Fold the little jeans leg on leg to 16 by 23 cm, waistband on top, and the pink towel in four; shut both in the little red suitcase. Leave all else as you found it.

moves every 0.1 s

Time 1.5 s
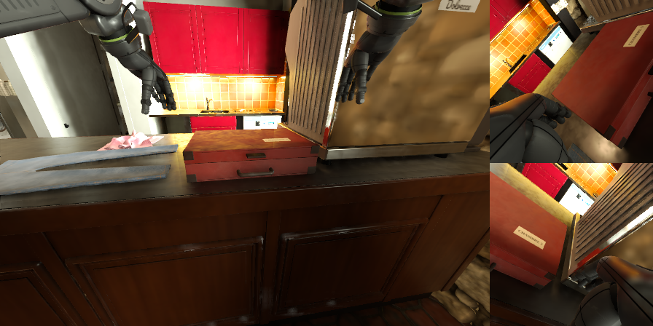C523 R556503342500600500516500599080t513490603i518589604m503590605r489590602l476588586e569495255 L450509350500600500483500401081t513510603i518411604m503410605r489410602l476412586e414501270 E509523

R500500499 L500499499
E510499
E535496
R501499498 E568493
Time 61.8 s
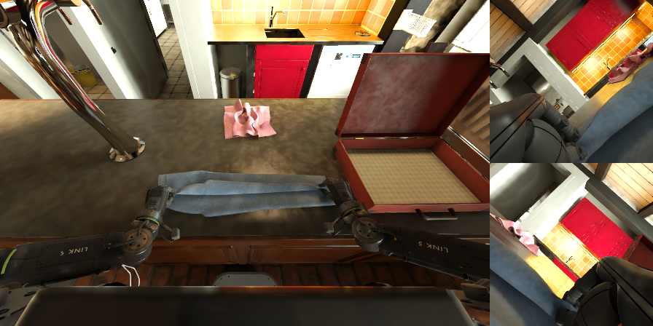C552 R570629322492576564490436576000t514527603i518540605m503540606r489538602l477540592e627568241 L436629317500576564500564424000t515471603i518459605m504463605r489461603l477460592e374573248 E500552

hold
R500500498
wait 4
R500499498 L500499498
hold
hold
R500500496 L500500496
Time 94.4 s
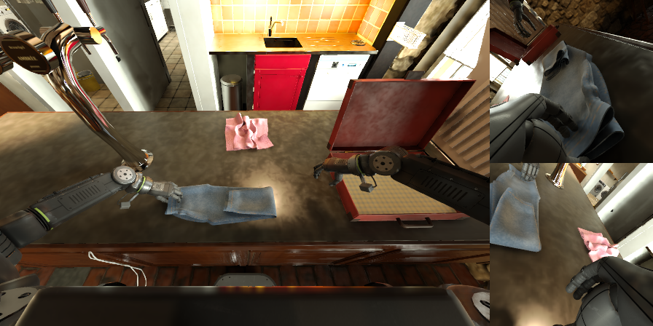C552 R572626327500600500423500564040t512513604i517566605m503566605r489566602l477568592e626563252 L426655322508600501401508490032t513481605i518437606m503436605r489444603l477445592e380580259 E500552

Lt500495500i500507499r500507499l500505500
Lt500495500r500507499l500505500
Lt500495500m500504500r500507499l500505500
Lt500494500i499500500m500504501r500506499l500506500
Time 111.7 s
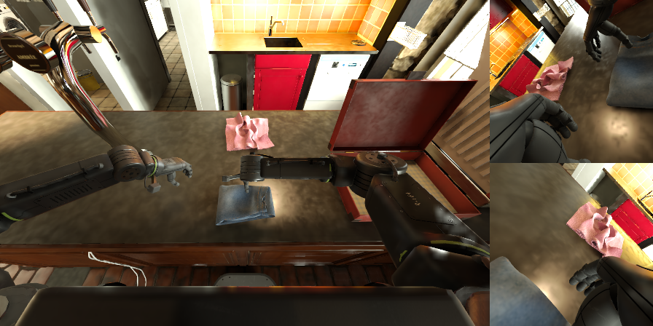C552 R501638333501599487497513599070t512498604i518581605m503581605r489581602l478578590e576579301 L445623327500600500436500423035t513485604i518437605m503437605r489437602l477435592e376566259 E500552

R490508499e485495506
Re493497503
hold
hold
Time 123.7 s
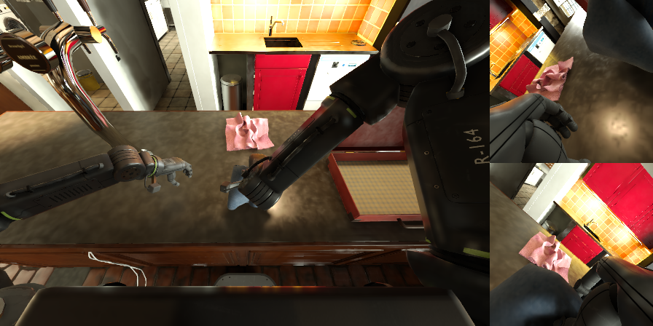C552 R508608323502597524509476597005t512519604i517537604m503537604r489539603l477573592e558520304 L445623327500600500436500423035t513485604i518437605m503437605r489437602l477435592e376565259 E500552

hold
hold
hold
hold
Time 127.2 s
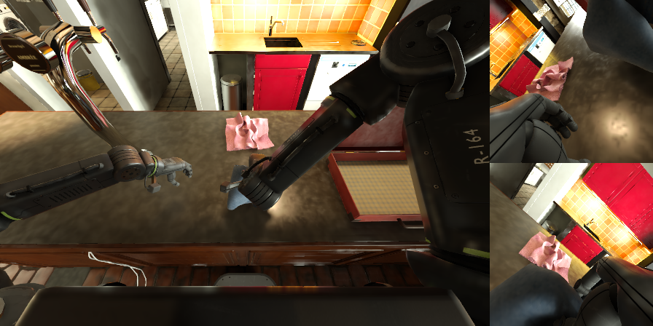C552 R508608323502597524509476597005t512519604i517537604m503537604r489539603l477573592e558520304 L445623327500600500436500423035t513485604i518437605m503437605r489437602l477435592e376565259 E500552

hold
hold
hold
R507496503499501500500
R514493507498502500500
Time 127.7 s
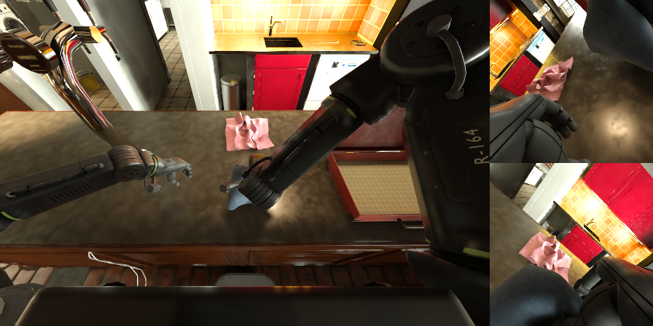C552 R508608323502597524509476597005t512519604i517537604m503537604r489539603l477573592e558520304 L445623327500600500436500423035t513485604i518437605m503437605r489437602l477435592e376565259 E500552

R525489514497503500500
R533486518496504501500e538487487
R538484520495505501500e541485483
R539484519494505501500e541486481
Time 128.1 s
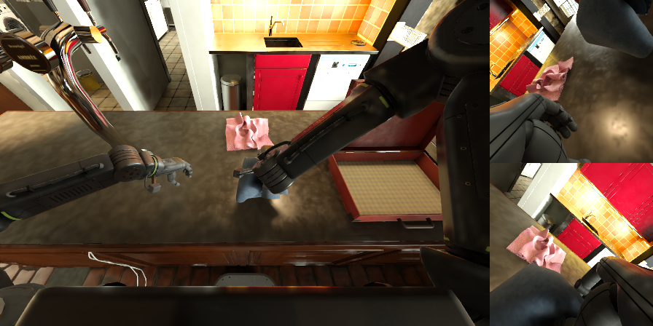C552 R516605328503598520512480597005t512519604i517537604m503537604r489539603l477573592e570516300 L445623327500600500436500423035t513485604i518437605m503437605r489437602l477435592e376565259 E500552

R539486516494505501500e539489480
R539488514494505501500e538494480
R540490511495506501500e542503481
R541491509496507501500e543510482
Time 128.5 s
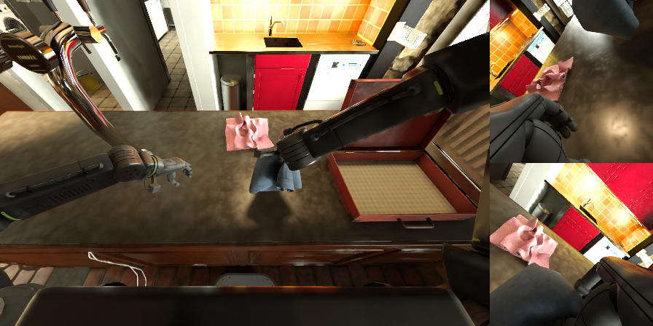C552 R531600334502599512519487597005t512519604i517537604m503537604r489539603l477573592e584513293 L445623327500600500436500423035t513485604i518437605m503437605r489437602l477435592e376565259 E500552

R542493507496509501500e543517483
R543495505497511501500e538517483
R543496504497513501500
R544496503497513500500
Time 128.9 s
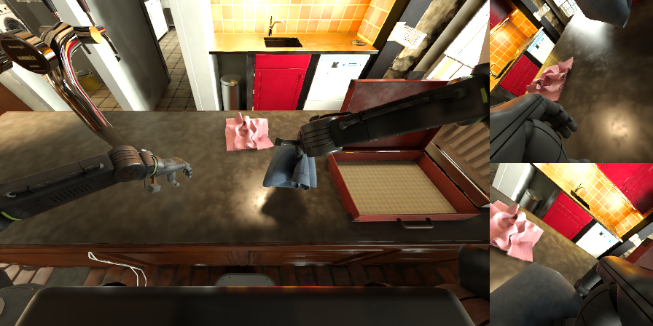C552 R545598337502600508531492595005t512519604i517537604m503537604r489539603l477573592e598518286 L445623327500600500436500423035t513485604i518437605m503437605r489437602l477435592e376565259 E500552

R543495503497513500500
R544496502497513501500
R544496502498514501500
R545497502498513501500e524515479
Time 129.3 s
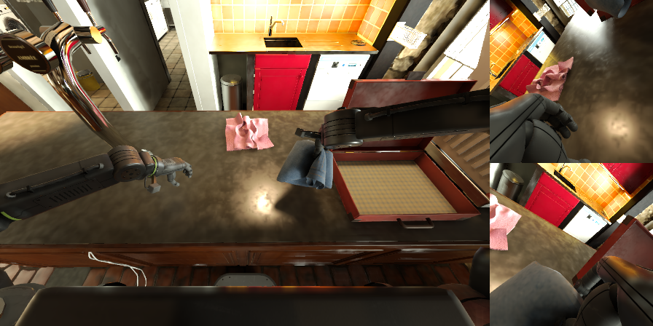C552 R560597338502600505545495589005t511519604i517537603m503537604r489539603l477573592e607521279 L445623327500600500436500423035t513485604i518437605m503437605r489437602l477435592e376565259 E500552

R545497502498513501500
R545497501497513501500
R545497500497514501500
R544498500497514501500
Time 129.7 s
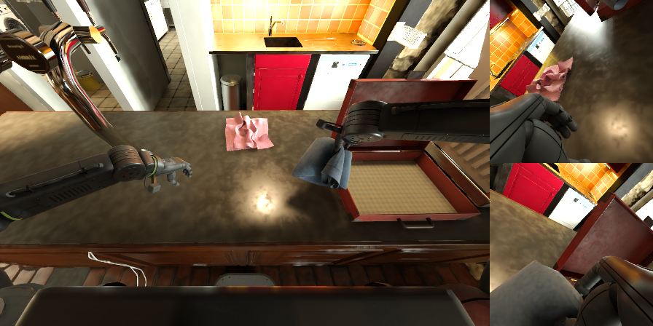C552 R575597339501600501559499581005t511519604i517536603m503537604r489539603l477573592e615526271 L445623327500600500436500423035t513485604i518437605m503437605r489437602l477435592e376565259 E500552

R545499499498514501500
R546499499498515501500e511508484
R548499498499516501500e511510484
R548500498499517501500e511516486
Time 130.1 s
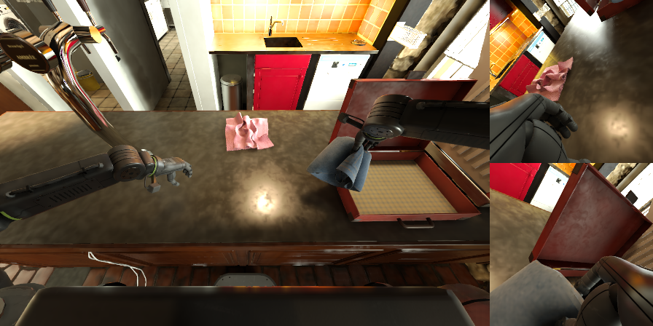C552 R591597339499600499572502569005t511519604i517536603m503537604r489539603l477573592e619530264 L445623327500600500436500423035t513485604i518437605m503437605r489437602l477435592e376565259 E500552

R549500498499517501500e511517486
R549501498499517501500e508514489
R547501498499517502500e505508492
R544502498499517502500
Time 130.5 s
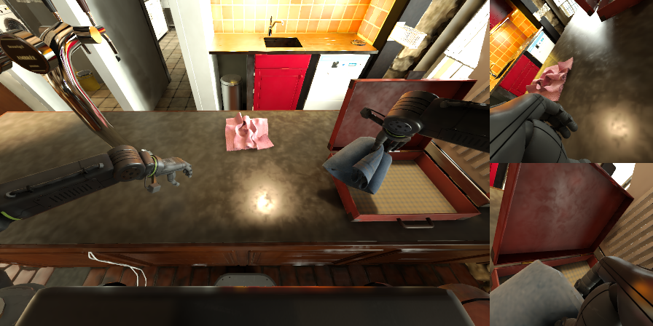C552 R608598339496600498584504554005t510519604i517536603m503537604r489539603l477573592e623535259 L445623327500600500436500423035t513485604i518437605m503437605r489437602l477435592e375565259 E500552

R540502498499516501500
R536503498498516501500
R531504498499517501500
R526507498499518502500
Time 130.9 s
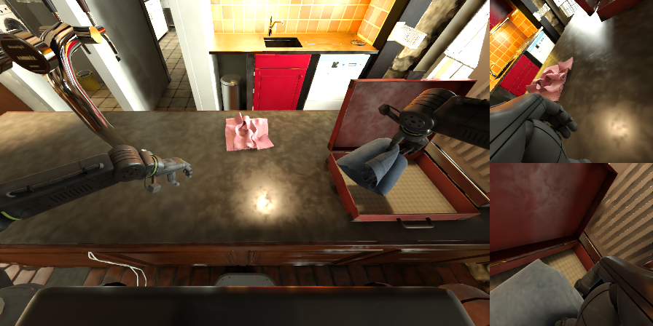C552 R621599338494600497593507536005t510519604i517536603m503537604r489539603l477573592e623537259 L445623327500600500436500423035t513485604i518437605m503437605r489437602l477435592e375565259 E500552

R522511499500518502500
R519516499500518501500
R516518499500517501500
R512517498500515501500
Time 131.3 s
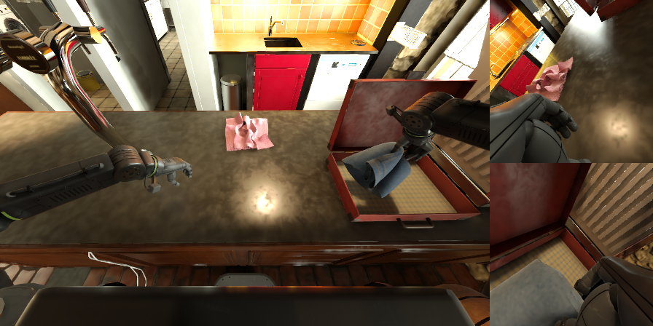C552 R629605338491600498598509515005t510519604i517536603m503537605r489539603l477573592e622538262 L445623327500600500436500423035t513485604i518437605m503437605r489437602l477435592e375565259 E500552

R508514498500512501500e494499513
R505510498500508501500
R502505498500505501500
hold
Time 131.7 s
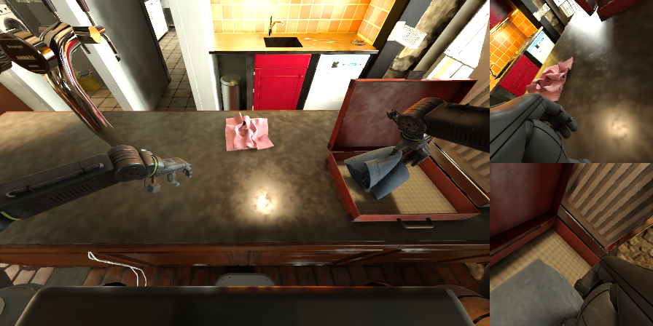C552 R631609338490599499599510504005t510519604i517536603m503537605r489539603l477573592e621538265 L445623327500600500436500423035t513485604i518437605m503437605r489437602l477435592e375565259 E500552

R499499499500501500500
R499498499
hold
hold
hold
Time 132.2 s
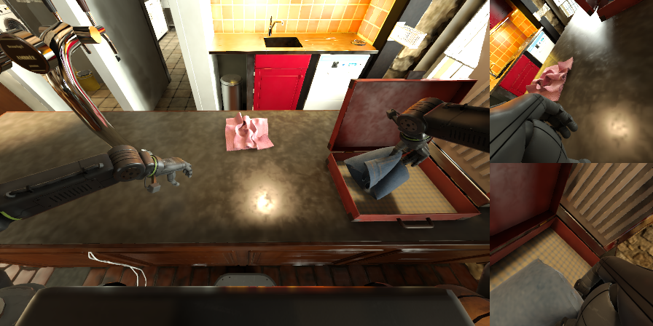C552 R631609338490600499599510503005t509519604i517536603m503537605r489539603l477573592e621538266 L445623327500600500436500423035t513485604i518437605m503437605r489437602l477435592e375565259 E500552

R498498498
hold
R498498498
Ri497480487
hold
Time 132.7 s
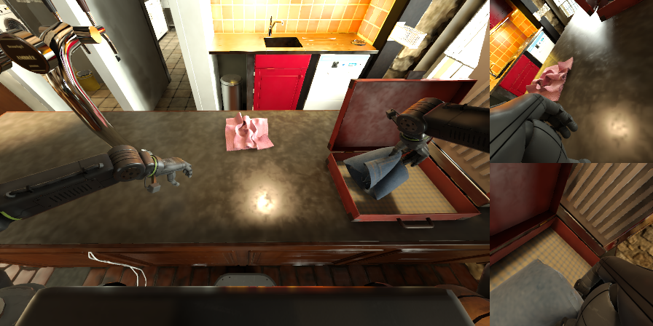C552 R631609338490600499599510503005t510519604i517536603m503537605r489539603l477573592e621538266 L445623327500600500436500423035t513485604i518437605m503437605r489437602l477435592e375565259 E500552

hold
hold
hold
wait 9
R499502498500500501500
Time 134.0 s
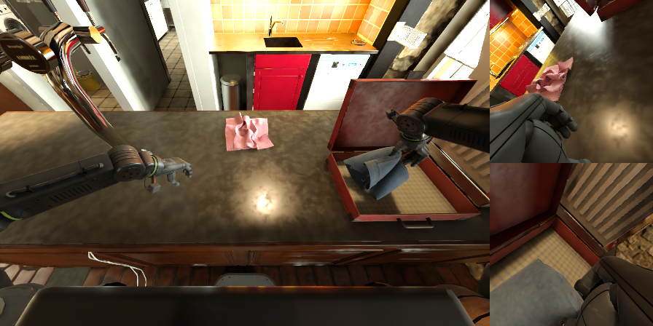C552 R631609338490600499599510503005t510519604i517536603m503537605r489539603l477573592e621538266 L445623327500600500436500423035t513485604i518437605m503437605r489437602l477435592e375565259 E500552

R499507498
R500514498
R500519499500500501500e499511506
R501522499e499513506
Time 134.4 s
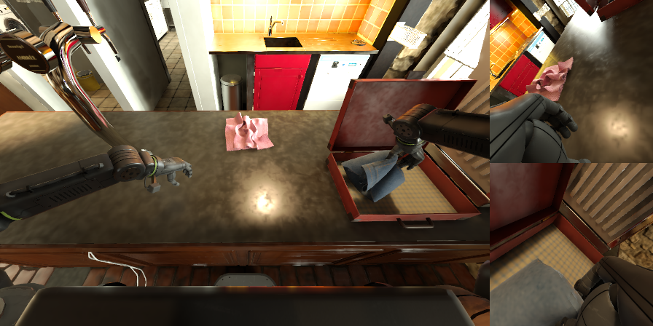C552 R631615338489599499599511503005t510519604i517536603m503537605r489539603l477573592e621539267 L445623327500600500436500423035t513485604i518437605m503437605r489437602l477435592e375565259 E500552

R502523499e500516504
R503522498501500501500e500516505
R503522498
R504521498
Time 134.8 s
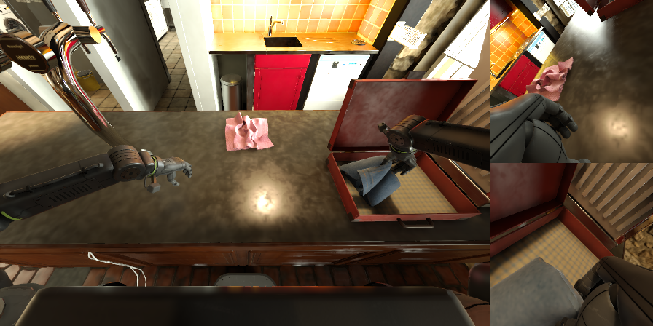C552 R632623338488599499599512503005t510519604i517536603m503537605r489539603l477573592e621544268 L445623327500600500436500423035t513485604i518437605m503437605r489437602l477435592e375565259 E500552

R506520498500499501500e499512504
R509519498e499513504
R513519498500499502500e500514502
R515519498500498501500e500514501
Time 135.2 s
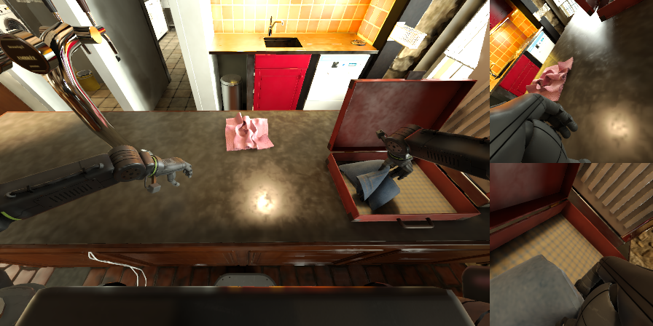C552 R636631338487599499599513505005t510519604i517536603m503537605r489539603l477573592e620549269 L445623327500600500436500423035t513485604i518437605m503437605r489437602l477435592e376565259 E500552

R515519497500498501500e499514501 Le501503501
R514519497e498515503
R513520498501499501500e498515503
R512521498501499501500
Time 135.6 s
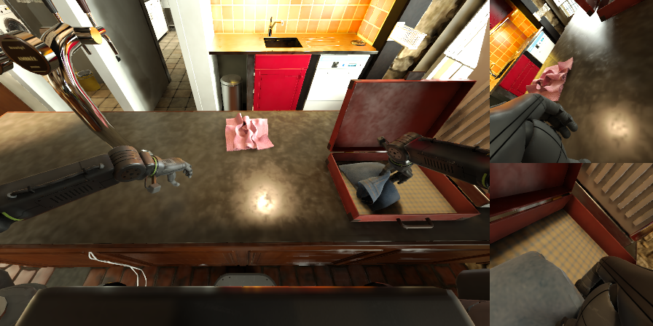C552 R641638338486599498599514507005t510519604i517536603m503537605r489539603l477573592e620554269 L445623327500600500436500423035t513485604i518437605m503437605r489437602l477435592e376565259 E500552

R511522498
R510521498
R510521498500499501500
R509519498
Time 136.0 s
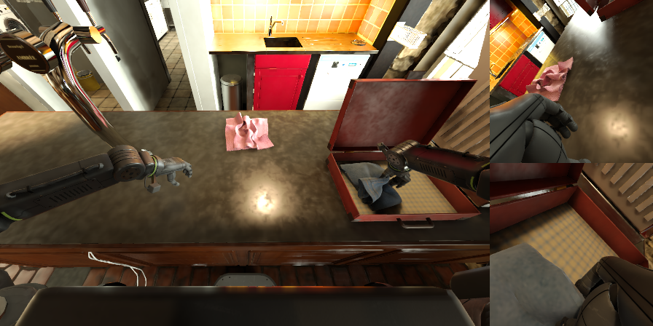C552 R644645337485599498599515508005t510519604i517536603m503537605r489539603l477573592e619558271 L445623327500600500436500423035t513485604i518437605m503437605r489437602l477435592e376565259 E500552

R507516498
R506513498
R504510498
hold
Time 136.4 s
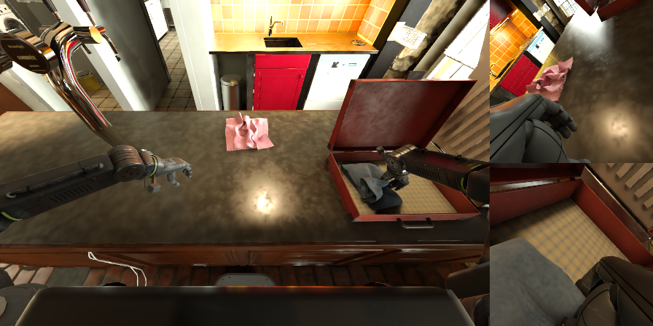C552 R646650337484599498598516508005t510519604i517536603m503537605r489539603l477573592e617561273 L445623327500600500436500423035t513485604i518437605m503437605r489437602l477435592e376565259 E500552

hold
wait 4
R501500499t507539482i498484490m501492495r500502500
R502500499t504521494i500504500m500510500r499515502l500501500
R503499499t503496501i501527503m500527502r499528501l500502499
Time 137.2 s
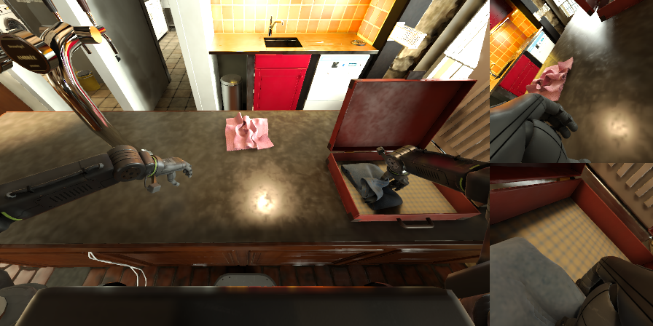C552 R647650337484599498598516508006t510519604i517537604m504538605r489540603l477573592e617561273 L445623327500600500436500423035t513485604i518437605m503437605r489437602l477435592e376565259 E500552

R503499499t502485501i500533501m500535501r499530500
R503498499t502479501i499529499m500527499r499523498l501502499
R502498499t501481499i499517498m500513498r501508498l501501500
R502498499t501486498i500505499r502504498l500503499
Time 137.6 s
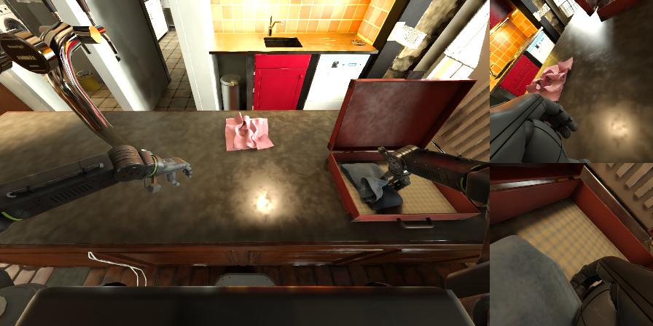C552 R648650337484599498598516508054t513506604i517573605m503574605r488572603l478573592e617561273 L445623327500600500436500423035t513485604i518437605m503437605r489437602l477435592e375565259 E500552

R502498499
R502498499r501502500
R501498499t500497500
R502498499t500500501
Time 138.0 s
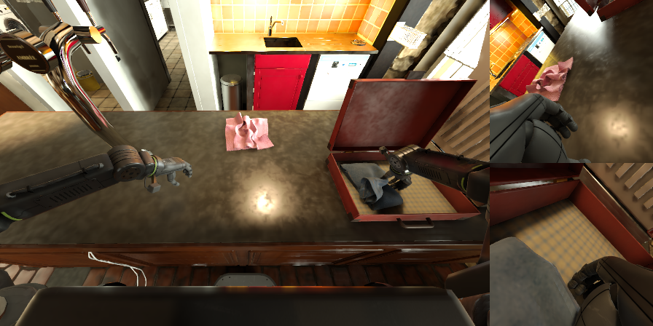C552 R649649337484599498598516508062t513499603i518574605m503574605r490574602l477575591e617561273 L445623327500600500436500423035t513485604i518437605m503437605r489437602l477435592e376565259 E500552

R502498499t500501501
R502498499t500502501
R502497499t500503500
R504495499500500499500t500504500
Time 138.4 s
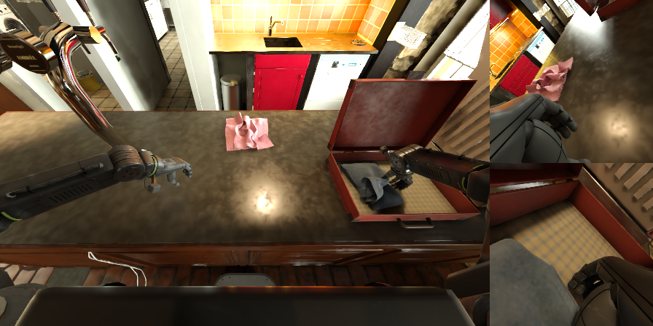C552 R650649337485599498598516508061t513500604i518574605m503574605r490574602l477575591e617561273 L445623327500600500436500423035t513485604i518437605m503437605r489437602l477435592e376565259 E500552

R506491498500500498500t499504500
R508486498501500497500t499504500
R509482499501499496500
R506479499501499495500t499503500
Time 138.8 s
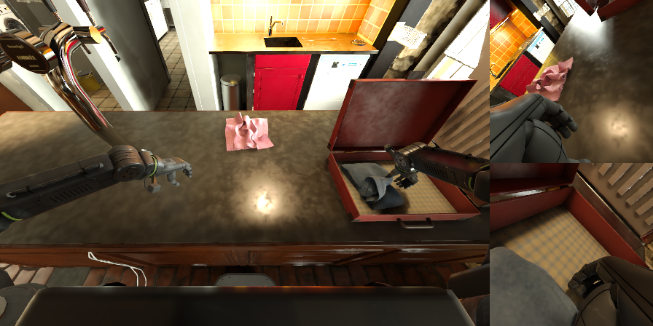C552 R652646337487599499599513508057t513504604i518574605m503574605r490574602l477575591e618560272 L445623327500600500436500423035t513485604i518437605m503437605r489437602l477435592e376565259 E500552

R503477499500500496500
R500476499500500496500
R499476499500500497500t500500501
R498476498500500497500t500499500e504488494
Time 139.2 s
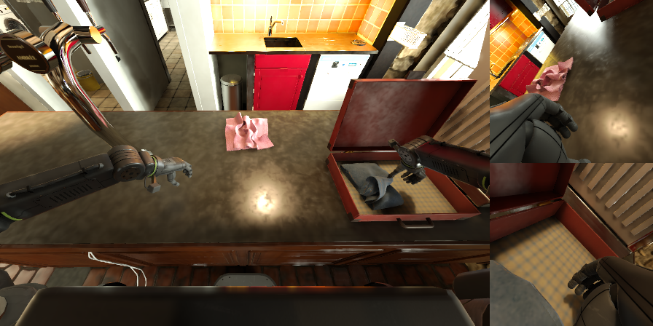C552 R653637337492600499599508509055t512506604i518574605m503574605r490574602l477575591e620556269 L445623327500600500436500423035t513485604i518437605m503437605r489437602l477435592e376565259 E500552

R497475498501500497500e505489494
R496477498e504490495
R496480499500500498500
R496484499500500498500
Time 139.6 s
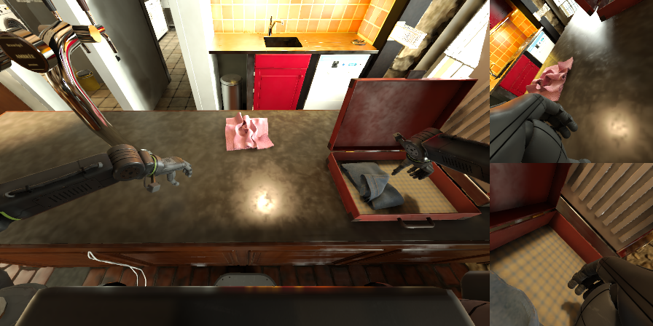C552 R653629337495600500600505509056t512505604i518574605m503574605r490574602l477575591e622552266 L445622327500600500436500423035t513485604i518437605m503437605r489437602l477435592e375565259 E500552

R497488499
R498492499
hold
hold
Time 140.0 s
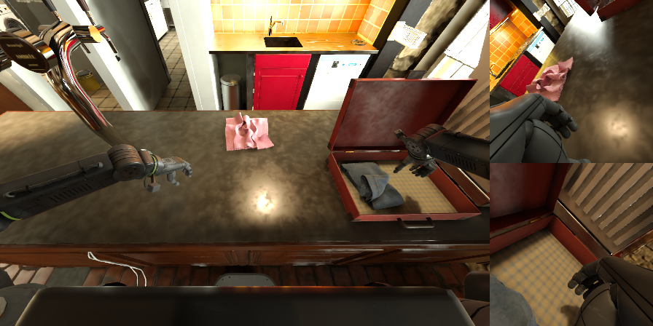C552 R652626337497600500600503509056t512505604i518574605m503574605r490574602l477575591e622551265 L445623327500600500436500423035t513485604i518437605m503437605r489437602l477435592e376565259 E500552

hold
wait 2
R495493497500499500500
R490485494500497500500
R482476491500495501500
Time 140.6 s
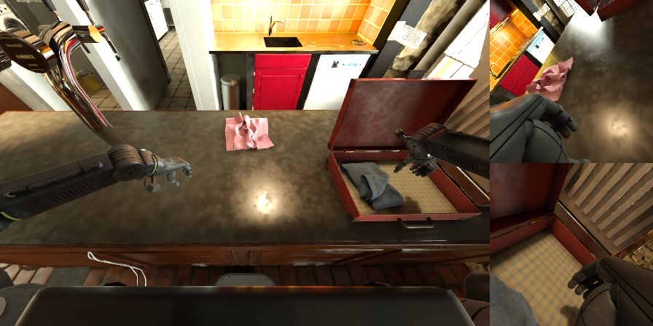C552 R651625337497600499600503509056t512505604i518574605m503574605r490574602l477575591e623551264 L445623327500600500436500423035t513485604i518437605m503437605r489437602l477435592e375565259 E500552

R476472488500494501500
R470476486500493502500
R467484486499493502500
R465491486499493503500
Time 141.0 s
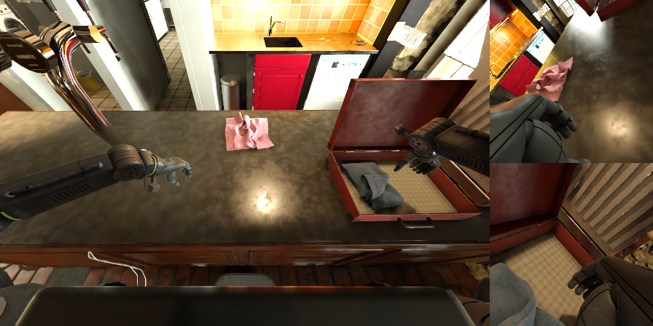C552 R643617334496600499599504517056t512505604i518574605m503574605r490574602l477575591e626549256 L445622327500600500436500423035t513485604i518437605m503437605r489437602l477435592e375565259 E500552

R463494486499494503500
R462497485499494503500
R460498485499494503500e501498492
R462498485499494503500e501493496 Le501500501
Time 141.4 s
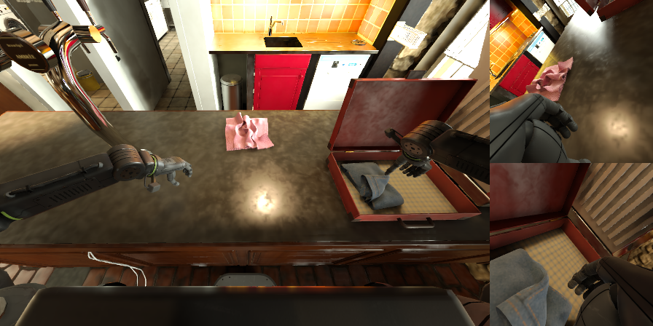C552 R629615329493600498597507525056t512505604i518574605m503574605r490574602l477575591e627550251 L445623327500600500436500423035t513485604i518437605m503437605r489437602l477435592e376565259 E500552

R465498487499495502500e499490499
R472499489499496502500e499490501
R478500492499497502500e499492502
R487500495e499495503
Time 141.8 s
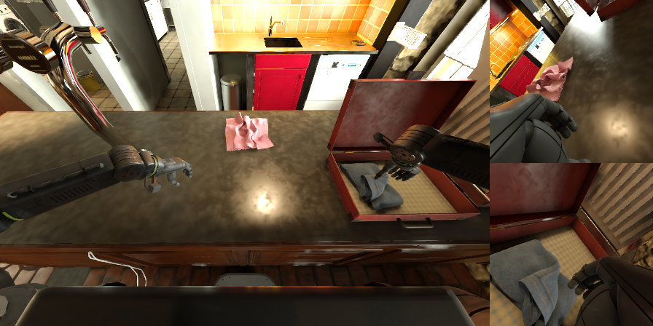C552 R619615325491600497595509529056t512505604i518574605m503574605r490574602l477575591e627547251 L445623327500600500436500423035t513485604i518437605m503437605r489437602l477435592e376566259 E500552

Re499498503
hold
hold
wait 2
Rt504502501i500502500
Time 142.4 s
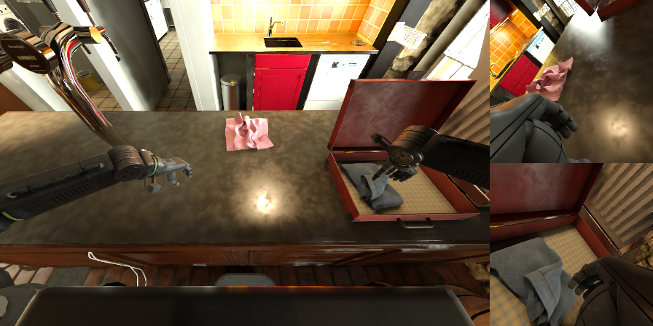C552 R617616325490599496595510530056t512505604i518574605m503574605r490574602l477575591e627547251 L445623327500600500436500423035t513485604i518437605m503437605r489437602l477435592e376566259 E500552

Rt527517500i501511499m500509501r500503500
Rt544538489i502528492m500527499r499514499l497506498
Rt543556473i504537484m500545488r497529494l494514493
Rt516563461i504532480m500541484r496541482l491523485
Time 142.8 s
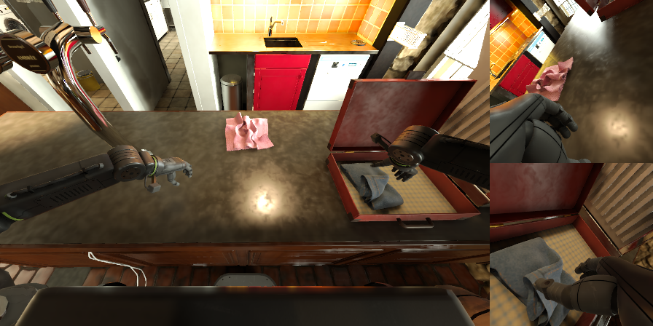C552 R617616325490599496595510530047t561547590i520606595m503609601r488595600l473584588e627547251 L445623327500600500436500423035t513485604i518437605m503437605r489437602l477435592e376566259 E500552

Rt492550466i503520484r497532482l493520484
Rt485530479m500509493
Rt495509492i499501500m500501499
Rt497496504i494482515m500481511r500494505l499502498
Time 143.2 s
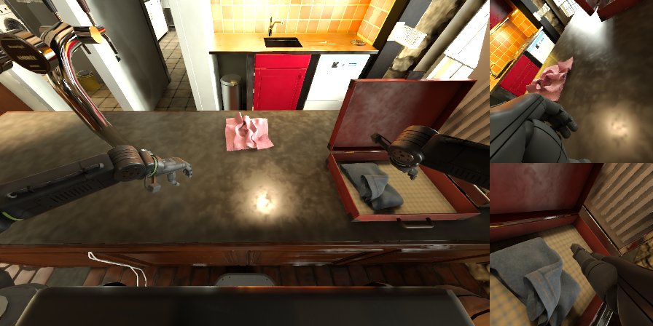C552 R617616325490599496595510530023t550586562i522619583m503625591r486620584l468599576e627547251 L445623327500600500436500423035t513485604i518437605m503437605r489437602l477435592e376566259 E500552

Rt494482511i491454525m500444513r501462517l501484509
Rt485471511i494433519m501419486r504426503l508450508
Rt475463503i498439507m502434463r506425471l513435484
Rt475467495r505453455l510452466
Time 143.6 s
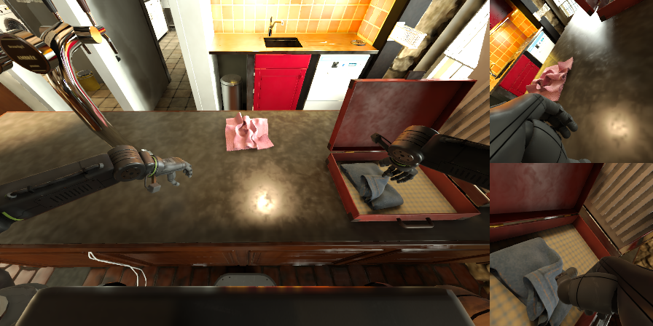C552 R617616325490599496595510530000t537560574i514554608m504544585r489549590l474552584e627547251 L445623327500600500436500423035t513485604i518437605m503437605r489437602l477435592e376566259 E500552

Rt482478495i500488497l507481467
Ri500497499m500498494l503498484
Rt497498498m500499496l501500495
R500499500500498500500t498499498i500498500l501500498
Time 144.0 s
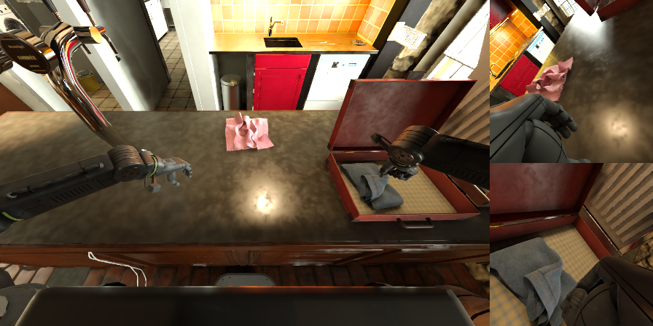C552 R617616325490599496595510530000t519538569i514541605m505536564r492534556l481532551e627547251 L445623327500600500436500423035t513485604i518437605m503437605r489437602l477435592e376566259 E500552

R500499502500495500500
R500499505500491500500
R500500508500487500500
R500501511500484500500i500501500e501505501
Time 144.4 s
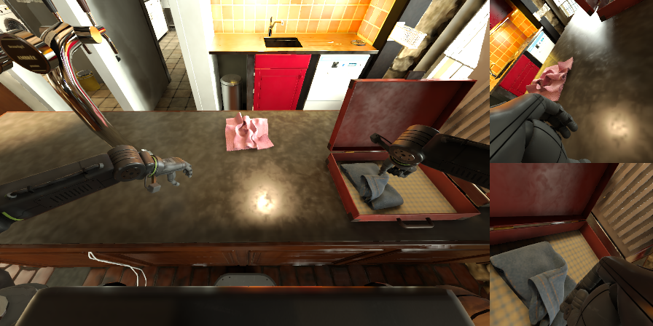C552 R617616327491599495591511541000t518537567i515539604m505536563r492534556l482532551e627547251 L445623327500600500436500423035t513485604i518437605m503437605r489437602l477435592e376566259 E500552

R500502512500483501500
R501503512500483501500
R501504512500482501500
R501504512500482500500
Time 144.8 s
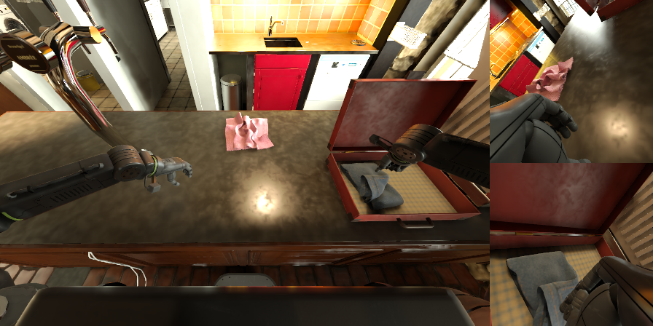C552 R617617332491599492580512559000t518537567i515538604m505536563r492534556l482532551e627548251 L445623327500600500436500423035t513485604i518437605m503437605r489437602l477435592e376566259 E500552

R501505512500482500500
R502505512500482501500
R502506512500482501500
R502507512500483501500e499504505
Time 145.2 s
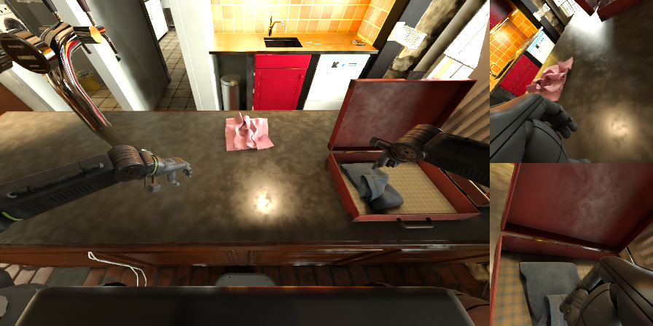C552 R618619336492599490565513575000t518537567i515538604m505536563r492534556l482532551e627548253 L445623327500600500436500423035t513485604i518437605m503437605r489437602l477435592e376566259 E500552

R502507512500483500500e499506506 Le500498501
R502507512500483501500
R502507512500482501500
R502508512500482501500
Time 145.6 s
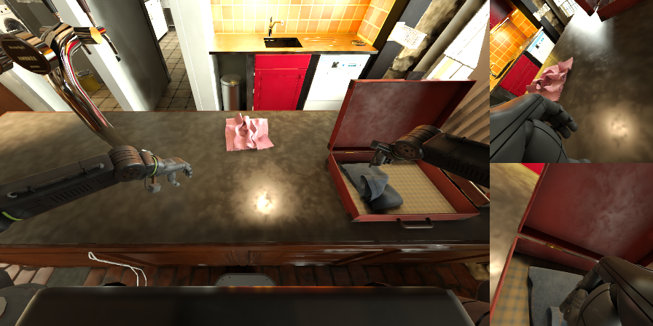C552 R619622341494599487548514587000t518537567i515538604m505536563r492534556l482532551e626550255 L445623327500600500436500423035t513485604i518437605m503437605r489437602l477435592e376565259 E500552

R503509512500482500500
R504510512500482500500
R504512512500482500500
R505514512500483500500
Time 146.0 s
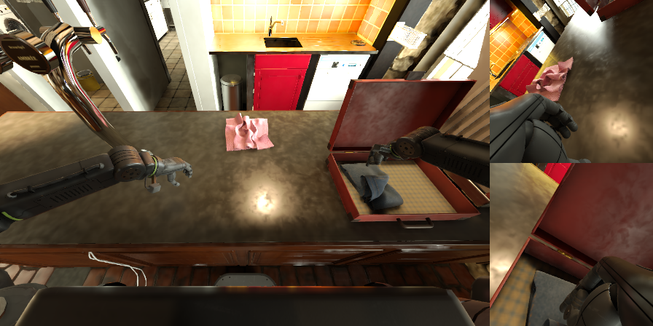C552 R621626345496599485528515595000t518537567i515538604m505536563r492534556l482532551e625551259 L445623327500600500436500423035t513485604i518437605m503437605r489437602l477435592e376565259 E500552

R506516512499483500500
R507518512499483500500
R508519512499482500500
R508519512500483500500
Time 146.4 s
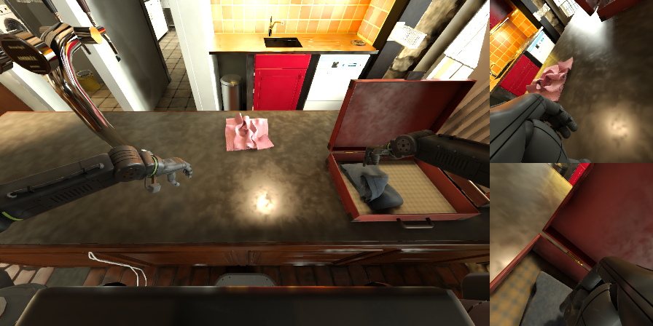C552 R623632349499599483510517598000t518537567i515538604m505536563r492534556l482532551e622553265 L445623327500600500436500423035t513485604i518437605m503437605r489437602l477435592e376565259 E500552

R507517510500485500500
R506515508500488500500
R504511505500490500500
R503510503
